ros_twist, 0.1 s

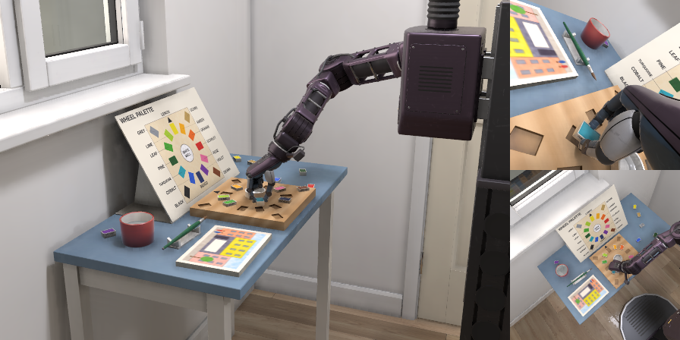R 461 16 55, -1 0 -100, 88 48 -1, 7, tips 13 26 104, 13 53 105, 6 38 53, -8 35 47, -18 35 43. Base. Camera -99 1393 623, 36 -88 -31, -92 -38 -1

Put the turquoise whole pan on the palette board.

twist: {linear: {x: -0.003, y: 0.004, z: -0.008}, angular: {x: 0.01, y: -0.04, z: 0.04}}
gripper: {position: 0.000}
thumb: {thumb_x: 0.000, thumb_y: 0.000, thumb_z: 0.000}
index: {index_x: 0.000, index_y: 0.000, index_z: 0.000}
middle: {middle_x: 0.000, middle_y: 0.000, middle_z: 0.000}
ring: {ring_x: 0.000, ring_y: 0.000, ring_z: 0.000}
little: {little_x: 0.000, little_y: 0.000, little_z: 0.000}
cmd_vel: {linear: {x: 0.000, y: 0.000}, angular: {z: 0.00}}
